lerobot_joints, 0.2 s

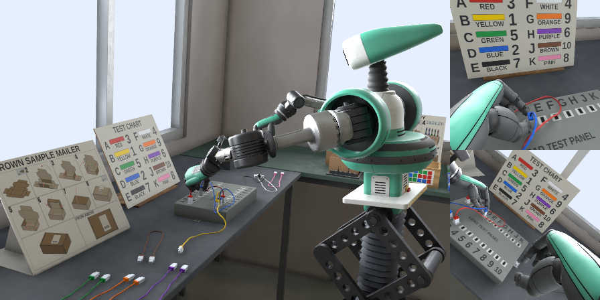R joints 67 64 -59 119 68 -62 34, 493 -158 203, -2 14 -99, 93 37 3, 9, tips 16 30 124, 15 64 125, 7 44 74, -10 40 66, -22 40 60. L joints 77 45 -93 93 41 -33 99, 603 82 77, 11 -59 -80, -97 -24 4, 2, tips 14 -34 125, 16 -57 126, 6 -45 65, -10 -43 57, -22 -42 52. Torso joints 260. Base. Camera -427 1721 635, 49 -85 -21, -86 -51 6
{"right_j1.pos": 67.4, "right_j2.pos": 64.1, "right_j3.pos": -59.5, "right_j4.pos": 119.3, "right_j5.pos": 67.7, "right_j6.pos": -62.3, "right_j7.pos": 34.3, "right_grip.pos": 9, "right_thumb_x.pos": 15.7, "right_thumb_y.pos": 30.2, "right_thumb_z.pos": 123.9, "right_index_x.pos": 15.1, "right_index_y.pos": 63.6, "right_index_z.pos": 125.3, "right_middle_x.pos": 6.7, "right_middle_y.pos": 43.8, "right_middle_z.pos": 74.1, "right_ring_x.pos": -10.1, "right_ring_y.pos": 40.0, "right_ring_z.pos": 65.9, "right_little_x.pos": -21.5, "right_little_y.pos": 39.5, "right_little_z.pos": 59.6, "left_j1.pos": 76.7, "left_j2.pos": 45.3, "left_j3.pos": -92.7, "left_j4.pos": 93.2, "left_j5.pos": 40.6, "left_j6.pos": -33.2, "left_j7.pos": 99.5, "left_grip.pos": 2, "left_thumb_x.pos": 13.9, "left_thumb_y.pos": -34.1, "left_thumb_z.pos": 124.9, "left_index_x.pos": 15.8, "left_index_y.pos": -57.5, "left_index_z.pos": 126.0, "left_middle_x.pos": 6.4, "left_middle_y.pos": -44.8, "left_middle_z.pos": 64.9, "left_ring_x.pos": -10.3, "left_ring_y.pos": -42.5, "left_ring_z.pos": 57.2, "left_little_x.pos": -22.1, "left_little_y.pos": -41.5, "left_little_z.pos": 51.8, "t1.pos": 260.3, "forward.pos": 0.0, "left.pos": 0.0, "turn_left.pos": 0.0}

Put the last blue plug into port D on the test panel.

{"right_j1.pos": 67.4, "right_j2.pos": 64.1, "right_j3.pos": -59.5, "right_j4.pos": 119.2, "right_j5.pos": 67.7, "right_j6.pos": -62.3, "right_j7.pos": 34.2, "right_grip.pos": 9, "right_thumb_x.pos": 16.4, "right_thumb_y.pos": 30.7, "right_thumb_z.pos": 124.0, "right_index_x.pos": 15.5, "right_index_y.pos": 63.2, "right_index_z.pos": 125.2, "right_middle_x.pos": 6.7, "right_middle_y.pos": 43.9, "right_middle_z.pos": 74.2, "right_ring_x.pos": -10.2, "right_ring_y.pos": 40.2, "right_ring_z.pos": 65.5, "right_little_x.pos": -20.9, "right_little_y.pos": 39.6, "right_little_z.pos": 58.9, "left_j1.pos": 76.2, "left_j2.pos": 44.9, "left_j3.pos": -92.8, "left_j4.pos": 92.3, "left_j5.pos": 40.5, "left_j6.pos": -32.4, "left_j7.pos": 99.1, "left_grip.pos": 0, "left_thumb_x.pos": 15.7, "left_thumb_y.pos": -42.9, "left_thumb_z.pos": 122.7, "left_index_x.pos": 16.8, "left_index_y.pos": -49.4, "left_index_z.pos": 123.7, "left_middle_x.pos": 6.4, "left_middle_y.pos": -44.8, "left_middle_z.pos": 65.0, "left_ring_x.pos": -10.4, "left_ring_y.pos": -43.4, "left_ring_z.pos": 56.2, "left_little_x.pos": -21.1, "left_little_y.pos": -40.6, "left_little_z.pos": 51.7, "t1.pos": 260.3, "forward.pos": 0.0, "left.pos": 0.1, "turn_left.pos": 0.0}
